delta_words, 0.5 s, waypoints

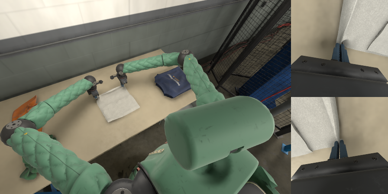R -131 982 801, -2 100 4, -56 -4 83, 5. L -346 983 655, -2 100 3, 57 4 -82, 3. Base. Camera 1828, 7 82 57, 100 -9 0

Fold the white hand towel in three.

R right 30 up 60 near 50 tipaway 8 tipleft 5 open 1 L right 30 up 60 near 50 tipaway 8 tipleft 6 open 2 B500500500
